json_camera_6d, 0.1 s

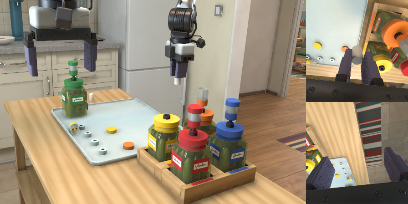R -167 -67 618, -4 95 32, -87 12 -47, 94. L 85 -97 1124, -4 95 32, 48 30 -82, 21. Base. Camera 1330, 4 -95 -32
{"right": {"position": [-0.167, -0.067, 0.618], "rotation": [0.485, 0.296, -0.823, -0.874, 0.121, -0.472], "gripper": 0.094}, "left": {"position": [0.085, -0.097, 1.124], "rotation": [0.874, -0.120, 0.470, 0.483, 0.296, -0.824], "gripper": 0.021}, "base": [0.000, 0.000, 0.000]}

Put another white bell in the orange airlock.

{"right": {"position": [-0.167, -0.067, 0.618], "rotation": [0.485, 0.296, -0.823, -0.874, 0.121, -0.471], "gripper": 0.094}, "left": {"position": [0.126, -0.099, 1.072], "rotation": [0.875, -0.121, 0.469, 0.483, 0.296, -0.824], "gripper": 0.017}, "base": [0.000, 0.000, 0.000]}
